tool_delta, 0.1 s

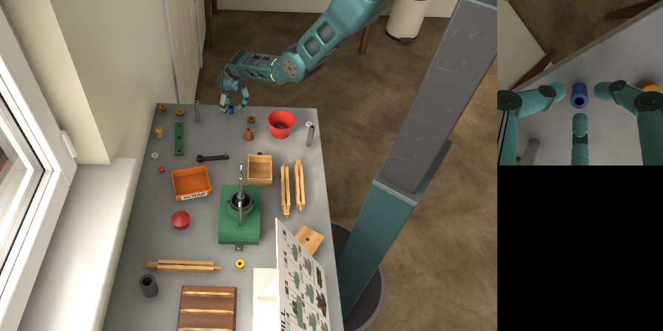R -36 1007 1095, 0 100 0, 47 0 -88, 36, tips 0 -27 152, 23 13 153, -23 13 153. Base. Camera 1042, 2 78 63, 100 -3 0

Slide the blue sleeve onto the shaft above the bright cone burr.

R500500507500500500501t500500500i499499500m501499500 B500500500
